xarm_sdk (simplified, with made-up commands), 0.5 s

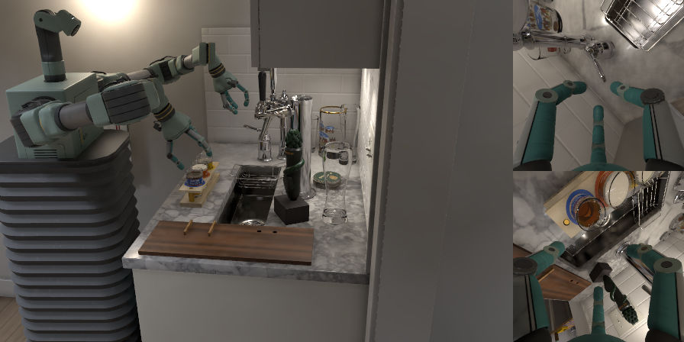R 452 -59 180, 50 21 -84, 78 31 54, 98, tips 0 -63 147, 47 27 147, -47 27 147. L 555 374 216, 44 17 -88, -41 -84 -37, 42, tips 0 29 147, 25 -15 146, -25 -15 147. Base. Camera 681 -1472 678, -3 93 -37, 100 3 -2
right.set_servo_cartesian([452.5, -59.4, 180.2, 147.4, -0.6, 112.0])
right.set_gripper_position(585)
right.move_thumb(0.0, -62.6, 146.6)
right.move_index(46.8, 27.1, 146.8)
right.move_middle(-46.9, 26.9, 146.8)
left.set_servo_cartesian([555.2, 374.3, 215.7, -157.5, -17.4, -33.1])
left.set_gripper_position(251)
left.move_thumb(0.0, 28.8, 146.7)
left.move_index(25.0, -14.7, 146.3)
left.move_middle(-25.1, -14.7, 146.8)
base.move(0.0, 0.0, 0.0)

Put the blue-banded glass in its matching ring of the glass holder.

right.set_servo_cartesian([507.0, -132.4, 217.9, 152.7, -0.2, 107.7])
right.set_gripper_position(540)
right.move_thumb(0.0, -52.7, 146.6)
right.move_index(46.5, 27.2, 147.0)
right.move_middle(-46.6, 26.6, 146.9)
left.set_servo_cartesian([555.4, 373.9, 215.7, -157.5, -17.3, -33.1])
left.set_gripper_position(252)
left.move_thumb(0.0, 28.6, 146.6)
left.move_index(25.6, -15.2, 146.7)
left.move_middle(-25.0, -14.7, 146.8)
base.move(0.0, -0.1, 0.0)
